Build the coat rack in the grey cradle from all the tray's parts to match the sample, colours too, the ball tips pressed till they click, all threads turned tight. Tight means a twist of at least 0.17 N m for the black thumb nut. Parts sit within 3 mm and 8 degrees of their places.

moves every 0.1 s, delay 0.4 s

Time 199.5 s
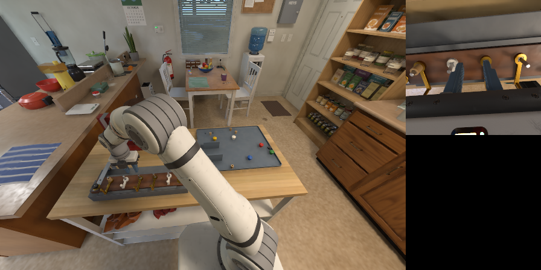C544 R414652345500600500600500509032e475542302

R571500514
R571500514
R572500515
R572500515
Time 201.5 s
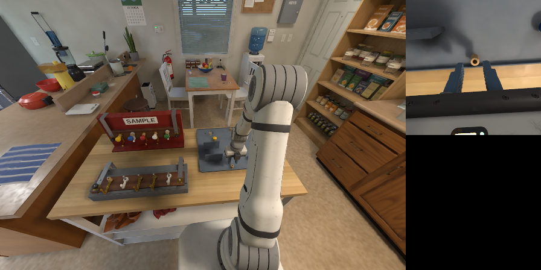C544 R543670370500600499599500511032e537533321

R501505500
R501511501
R500519501
R500523501
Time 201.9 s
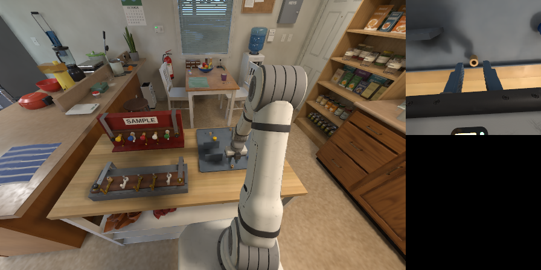C544 R544671370500600499599500511032e538533321

R500520499
R500511500
R500504500
hold
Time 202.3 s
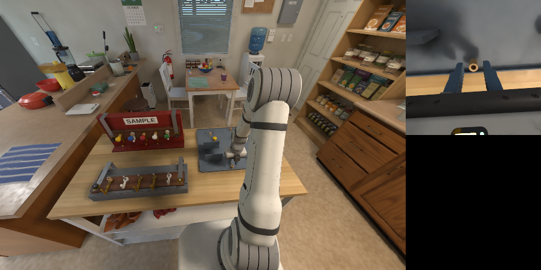C544 R544676370500600499599500511032e538536324

hold
hold
R500500500500500500495
hold
